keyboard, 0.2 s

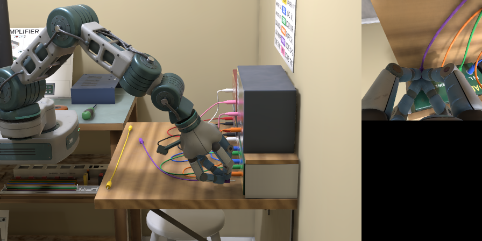R 97 557 1391, 50 85 15, 65 -49 58, 5, tips 0 -14 155, 13 0 155, 0 9 153, -10 0 153. Base. Camera 604, 0 29 96, 100 2 0

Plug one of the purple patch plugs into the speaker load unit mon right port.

> d3 q1 x5
